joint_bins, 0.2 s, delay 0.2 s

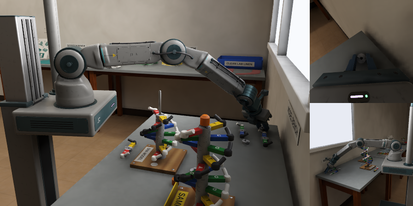R joints -13 80 -7 46 59 30 103, 839 217 797, 47 44 -77, 69 -72 0, 29. Torso joints 563. Base. Camera 489 -999 1253, -11 95 -28, 99 11 -1

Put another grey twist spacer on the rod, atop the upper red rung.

130 117 131 139 127 130 121 0 128 128 128 128
